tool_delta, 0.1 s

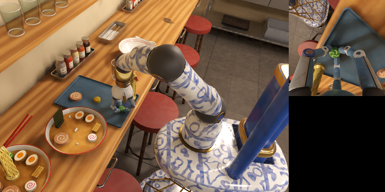R -14 820 768, 0 100 1, -96 -1 29, 24, tips 0 -23 146, 12 7 146, -20 12 146. Base. Camera 1721, 8 69 72, 99 -11 0

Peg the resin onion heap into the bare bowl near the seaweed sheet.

R500500500500500500486t500499500i500499500m500499500 B500500500
